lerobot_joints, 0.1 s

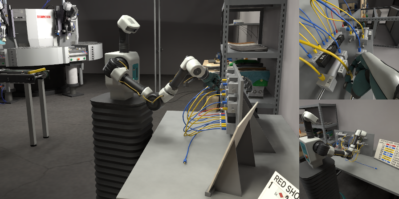R joints 54 2 92 48 -99 -91, 647 -106 301, 74 15 -66, -20 98 1, 3, tips 18 33 107, 18 58 108, 6 45 63, -10 43 55, -22 42 50. Torso joints 373. Base. Camera 966 -1828 651, -39 89 -22, 92 39 -1
{"j1.pos": 53.8, "j2.pos": 1.7, "j3.pos": 92.4, "j4.pos": 47.8, "j5.pos": -98.9, "j6.pos": -91.3, "grip.pos": 3, "thumb_x.pos": 17.8, "thumb_y.pos": 33.3, "thumb_z.pos": 106.9, "index_x.pos": 18.3, "index_y.pos": 57.8, "index_z.pos": 108.2, "middle_x.pos": 6.5, "middle_y.pos": 44.7, "middle_z.pos": 62.7, "ring_x.pos": -9.7, "ring_y.pos": 42.8, "ring_z.pos": 55.4, "little_x.pos": -21.8, "little_y.pos": 42.3, "little_z.pos": 50.2, "t1.pos": 372.5, "forward.pos": 0.0, "left.pos": 0.0, "turn_left.pos": 0.0}

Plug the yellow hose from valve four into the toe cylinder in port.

{"j1.pos": 55.8, "j2.pos": 0.7, "j3.pos": 87.8, "j4.pos": 46.2, "j5.pos": -97.6, "j6.pos": -93.5, "grip.pos": 0, "thumb_x.pos": 18.6, "thumb_y.pos": 44.5, "thumb_z.pos": 101.7, "index_x.pos": 20.4, "index_y.pos": 47.5, "index_z.pos": 101.9, "middle_x.pos": 6.5, "middle_y.pos": 45.4, "middle_z.pos": 62.1, "ring_x.pos": -10.2, "ring_y.pos": 43.7, "ring_z.pos": 55.3, "little_x.pos": -21.5, "little_y.pos": 41.8, "little_z.pos": 50.6, "t1.pos": 372.5, "forward.pos": 0.0, "left.pos": 0.0, "turn_left.pos": 0.0}
